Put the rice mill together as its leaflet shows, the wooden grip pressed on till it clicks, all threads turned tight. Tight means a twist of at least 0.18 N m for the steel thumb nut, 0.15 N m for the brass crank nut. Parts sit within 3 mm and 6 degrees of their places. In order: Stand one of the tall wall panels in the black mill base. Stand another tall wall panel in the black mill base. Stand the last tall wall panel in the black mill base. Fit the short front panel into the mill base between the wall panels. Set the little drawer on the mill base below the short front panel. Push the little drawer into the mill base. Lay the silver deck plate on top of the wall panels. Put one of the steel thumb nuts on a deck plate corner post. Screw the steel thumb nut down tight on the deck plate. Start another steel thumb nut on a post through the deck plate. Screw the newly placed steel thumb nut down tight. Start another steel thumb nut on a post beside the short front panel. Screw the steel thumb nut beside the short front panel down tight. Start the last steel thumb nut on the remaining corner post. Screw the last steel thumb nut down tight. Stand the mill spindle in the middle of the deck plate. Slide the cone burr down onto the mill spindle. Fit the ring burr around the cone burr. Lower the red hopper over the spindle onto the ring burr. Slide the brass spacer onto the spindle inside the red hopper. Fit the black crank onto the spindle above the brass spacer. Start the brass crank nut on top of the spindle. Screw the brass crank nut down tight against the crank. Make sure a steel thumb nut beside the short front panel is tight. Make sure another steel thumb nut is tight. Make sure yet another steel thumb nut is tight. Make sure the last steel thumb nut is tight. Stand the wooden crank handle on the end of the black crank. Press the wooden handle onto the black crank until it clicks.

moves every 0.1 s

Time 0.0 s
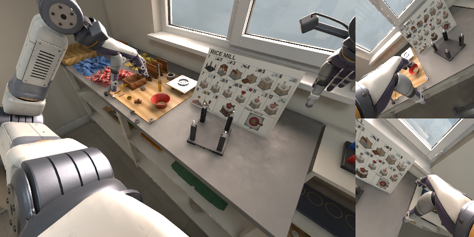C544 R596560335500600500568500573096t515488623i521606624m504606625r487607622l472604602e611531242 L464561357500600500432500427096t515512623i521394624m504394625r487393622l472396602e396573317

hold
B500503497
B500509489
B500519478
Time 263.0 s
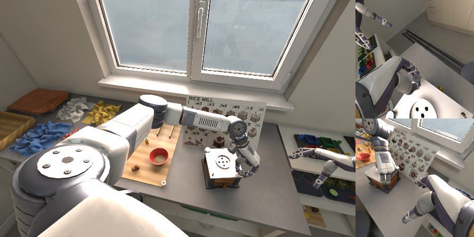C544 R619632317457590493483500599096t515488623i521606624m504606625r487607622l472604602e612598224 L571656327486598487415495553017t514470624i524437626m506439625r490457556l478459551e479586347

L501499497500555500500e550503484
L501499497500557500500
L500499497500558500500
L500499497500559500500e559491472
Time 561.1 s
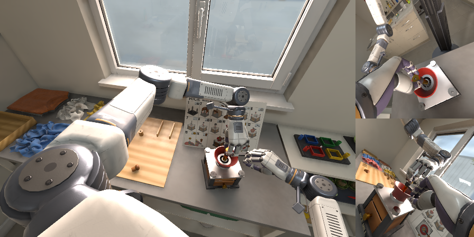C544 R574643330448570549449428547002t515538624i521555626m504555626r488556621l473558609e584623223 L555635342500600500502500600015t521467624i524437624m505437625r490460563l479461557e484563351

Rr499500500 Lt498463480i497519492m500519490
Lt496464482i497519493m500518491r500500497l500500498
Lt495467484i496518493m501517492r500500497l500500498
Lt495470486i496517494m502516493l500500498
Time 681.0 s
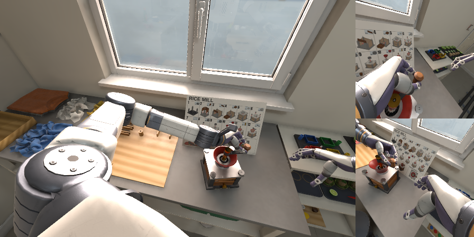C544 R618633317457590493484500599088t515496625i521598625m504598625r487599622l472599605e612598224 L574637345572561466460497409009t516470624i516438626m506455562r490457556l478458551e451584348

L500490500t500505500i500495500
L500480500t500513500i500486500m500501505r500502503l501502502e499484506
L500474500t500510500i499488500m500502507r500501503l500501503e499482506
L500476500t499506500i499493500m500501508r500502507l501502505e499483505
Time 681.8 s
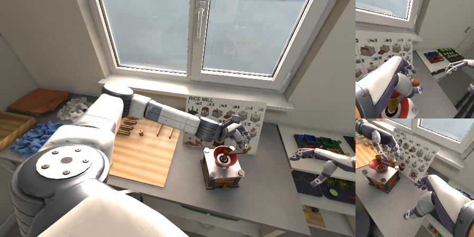C544 R618633317457590493484500599088t515496625i521598625m504598625r487599622l472599605e612598224 L574627345572561466460497409026t515482624i515425626m506457574r490459563l478460557e451577350

Lr500500502
L500500500501500502500t500495500i500506500r500501503l501500502
L501499500503501506500r500501502
L502498499505501510500t500495500i500506500
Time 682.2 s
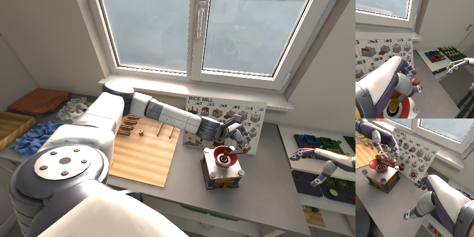C544 R619632317457590493484500599088t515496625i521598625m504598625r487599622l472599605e612598224 L574627345569565467459497409020t515478624i515430626m506457574r490460566l479461559e452576351

L503497499507502514500t500496500i500506500
L503498498509502517500t500496500i500506500
L503497498509502518500t500496500i500506500
L502498498509502518500t500496500i500506500
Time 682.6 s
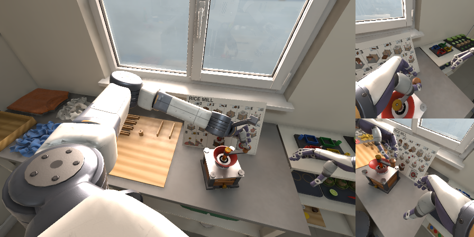C544 R618633317457590493484500599088t515496625i521598625m504598625r487599622l472599605e612598224 L574627345555579473458498409013t515474624i515436626m506457574r490460566l479461559e459568353

L503498499509502517500t500496500i501506500
L503498499510502517500t500496500i501507500
L503498499510502518500t500495500
L503498498510502518500t500495500e532481499
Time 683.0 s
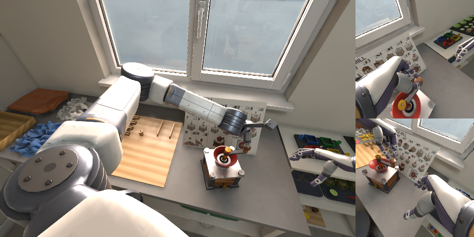C544 R618632317457590493484500599088t515496625i521598625m504598625r487599622l472599605e612598224 L575626345531594484456500410003t515469624i516444626m506457574r490460566l479461559e469562354

L504498498509502518500t500495500
L504498498509502518500t500495500
L503499498509502517500t500499500i500501500
L502499498508502515500t501496498i501506498m500500499r500500499l500500499
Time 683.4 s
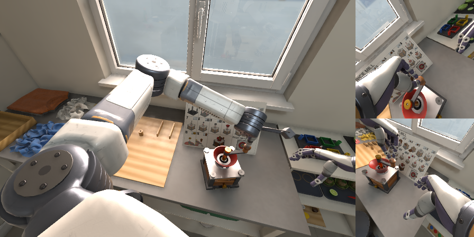C544 R618632317457590493484500599088t515496625i521598625m504598625r487599622l472599605e612598224 L575626344509599495453500412000t515464624i516445626m506457574r490460566l479461559e482556353

L502499499506501512500t500498500i500500499m500499500r500499500l500501500
L502499499504501508500i500498500r500500501
Lm500500501r500500501l500500501
hold
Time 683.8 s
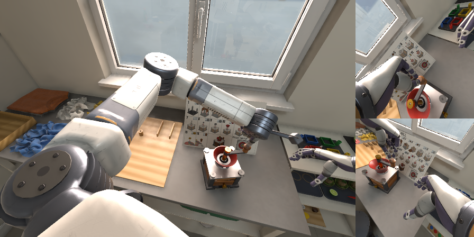C544 R618632317457590493484500599088t515496625i521598625m504598625r487599622l472599605e612598224 L575626344500600500452500412000t515462624i516444625m506456574r490460566l479461560e488554351

hold
L500505500e502499499
L500509500
L500511500
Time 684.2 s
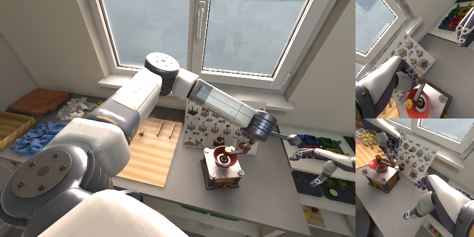C544 R618633317457590493484500599088t515496625i521598625m504598625r487599622l472599605e612598224 L575628344500600500452500412000t515462624i516444625m506457574r490460567l478461560e489554351

L500509500
L500508500
L499510499
L499513500t500499500
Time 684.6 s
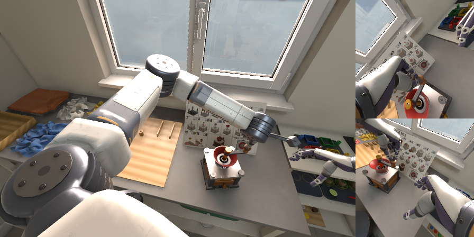C544 R619633317457590493484500599088t515496625i521598625m504598625r487599622l472599605e612598224 L576629345501600501452501412000t515462624i516444625m506457574r490460567l478461560e489555351

L499515500
L498517500
L498518500i500501500
L497518500
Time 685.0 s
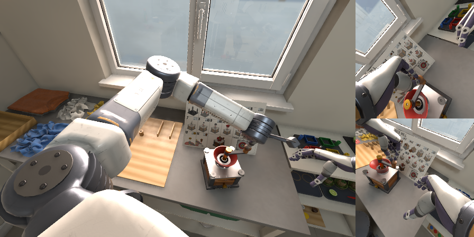C544 R619632317457590493484500599088t515496625i521598625m504598625r487599622l472599605e612598225 L577630345502600501452502412000t515461624i516444625m506457574r490460567l478461560e490556351

hold
L497518501i500502500
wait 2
L497512501t500514500i498488500
L496507501t501527499i498475499
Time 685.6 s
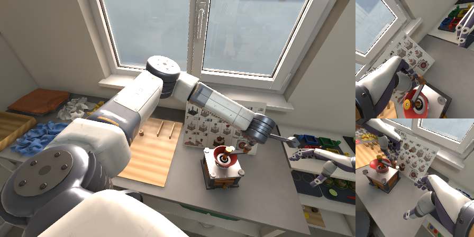C544 R619632317457590493484500599088t515496625i521598625m504598625r487599622l472599605e612598225 L577629345502600501452502412000t515463624i516444625m506457574r490460567l478461560e490556351

L497501501t501530499i498471499
L499495501t500515499i499475499
L500490500t499501500i500496500
Lt500495501i501505501
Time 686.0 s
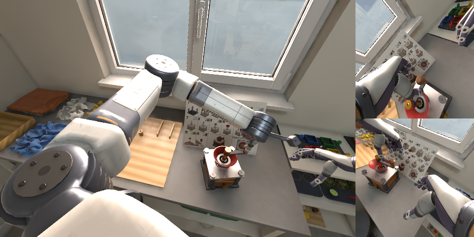C544 R618633317457590493484500599088t515496625i521598625m504598625r487599622l472599605e612598223 L575628344500600500452500412035t515487624i514417625m506457574r490460567l478461560e488555351

Lt500496501i501507501
L501499500
Lt500499500i500502500
L501499501
